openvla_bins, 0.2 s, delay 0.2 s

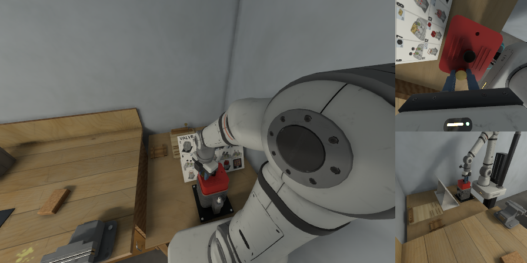R 29 199 609, -1 77 64, 65 48 -58, 25. Base. Camera 784, 0 -77 -64

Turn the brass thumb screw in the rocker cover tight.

128 128 128 128 188 179 1 128 128 128
